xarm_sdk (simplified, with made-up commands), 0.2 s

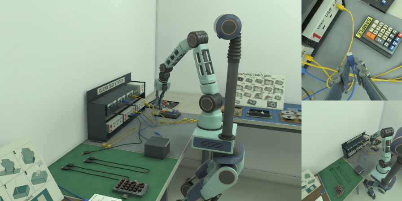R 436 -296 948, 25 -27 -93, -72 -70 0, 15. Base. Camera -173 1665 1536, 31 -91 -27, -95 -33 2
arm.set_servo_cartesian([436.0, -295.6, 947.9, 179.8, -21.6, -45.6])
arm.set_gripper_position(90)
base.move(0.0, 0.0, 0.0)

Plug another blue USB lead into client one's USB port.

arm.set_servo_cartesian([463.7, -336.3, 936.9, 179.7, -22.1, -29.0])
arm.set_gripper_position(0)
base.move(-0.1, 0.0, 0.0)
